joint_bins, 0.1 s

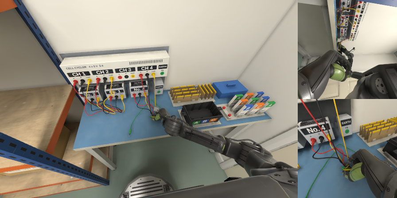R joints 23 37 -58 115 -2 -66 119, 464 -96 20, 33 55 -77, 80 -59 -8, 5, tips 15 32 124, 16 62 125, 7 43 74, -10 41 65, -22 39 59. L joints -45 13 12 76 145 -105 -17, 70 213 48, -6 -75 66, -96 22 15, 10, tips 15 -34 125, 21 -59 126, 4 -59 126, -13 -60 122, -28 -62 109. Torso joints 445. Base. Head -9 49. Camera 96 -11 612, 65 -10 -75, -15 -99 0

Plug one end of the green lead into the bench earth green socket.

127 128 128 128 127 129 128 0 129 132 126 129 124 126 128 128 128 128 128 127 128 128 127 128 128 128 128 128 128 128 26 128 128 128 128 128 128 128 128 128 128 128 128 128 128 128 128 128 128 128 128 128
